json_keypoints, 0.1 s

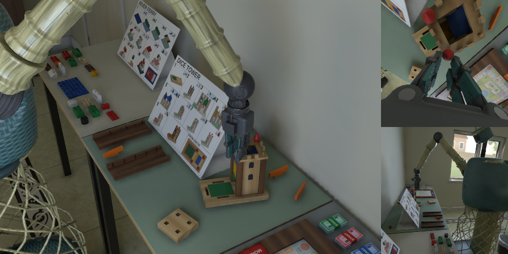R 667 -479 224, 1 0 -100, 42 -91 1, 21. Base. Camera -11 -1412 1140, 40 71 -58, 87 -50 -2
{"arm": {"points": [666.1, -479.0, 343.7, 658.2, -460.9, 223.6, 675.3, -498.1, 223.8]}, "base": [0.0, 0.0, 0.000]}

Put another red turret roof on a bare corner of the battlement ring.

{"arm": {"points": [666.3, -479.4, 342.3, 662.8, -470.9, 222.2, 671.1, -489.0, 222.3]}, "base": [0.1, 0.0, 0.000]}
